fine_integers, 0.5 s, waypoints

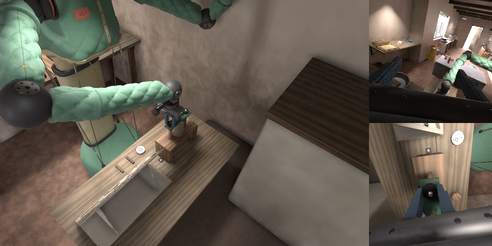R 655 -40 250, 0 0 -100, -100 -7 0, 28. L 702 409 855, 41 -91 -7, -91 -42 0, 110. Camera 1096 -593 1084, -35 54 -76, 79 60 6
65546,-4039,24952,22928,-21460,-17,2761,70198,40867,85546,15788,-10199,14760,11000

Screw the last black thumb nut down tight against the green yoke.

65559,-3982,25055,22763,-21618,-24,4696,70266,40879,85524,15796,-10207,14757,11000
